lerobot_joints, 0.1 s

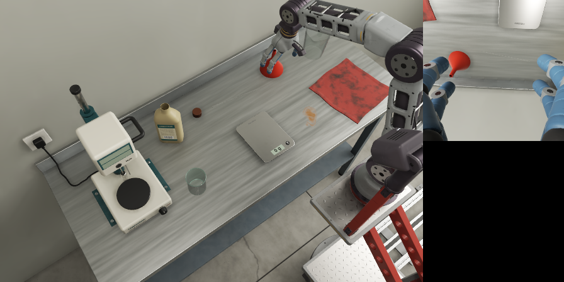R joints -8 11 97 -3 63 -85, 755 57 366, 15 -3 -99, -5 100 -4, 110, tips 18 -63 147, 18 63 147, -18 63 147, -18 -63 147. Torso joints 506. Base. Camera 97 792 1377, 43 -28 -86, -57 -82 -2
{"j1.pos": -7.5, "j2.pos": 11.4, "j3.pos": 97.0, "j4.pos": -3.3, "j5.pos": 63.3, "j6.pos": -84.5, "grip.pos": 87, "thumb_x.pos": 18.4, "thumb_y.pos": -63.0, "thumb_z.pos": 146.9, "index_x.pos": 18.4, "index_y.pos": 62.6, "index_z.pos": 147.1, "middle_x.pos": -18.4, "middle_y.pos": 62.6, "middle_z.pos": 147.1, "ring_x.pos": -18.4, "ring_y.pos": -62.6, "ring_z.pos": 147.1, "t1.pos": 506.1, "forward.pos": 0.0, "left.pos": 0.0, "turn_left.pos": 0.0}

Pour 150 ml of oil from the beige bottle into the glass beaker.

{"j1.pos": -11.5, "j2.pos": 10.3, "j3.pos": 105.6, "j4.pos": -5.8, "j5.pos": 48.0, "j6.pos": -82.5, "grip.pos": 79, "thumb_x.pos": 18.4, "thumb_y.pos": -57.0, "thumb_z.pos": 146.9, "index_x.pos": 18.4, "index_y.pos": 58.6, "index_z.pos": 147.1, "middle_x.pos": -18.4, "middle_y.pos": 58.6, "middle_z.pos": 147.1, "ring_x.pos": -18.4, "ring_y.pos": -58.6, "ring_z.pos": 147.1, "t1.pos": 506.1, "forward.pos": 0.0, "left.pos": -0.2, "turn_left.pos": 0.0}
